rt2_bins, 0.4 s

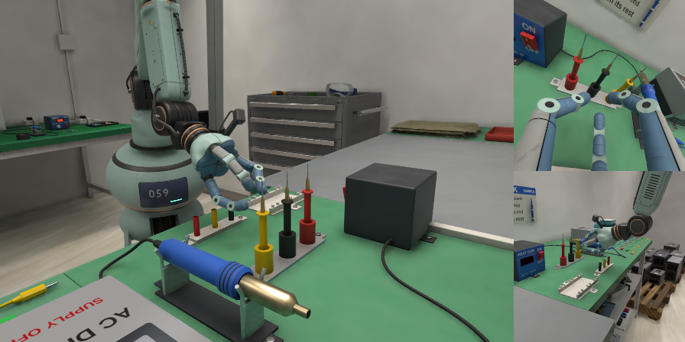R 561 101 95, 82 36 -44, 38 -92 -3, 31, tips 0 -24 146, 21 11 147, -21 12 147. Base. Camera 1110 -83 288, -91 33 -26, 35 94 -3

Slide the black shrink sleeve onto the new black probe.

0 83 120 119 114 151 94 198 128 128 128 128 128 128 128 128 128 128 128 128
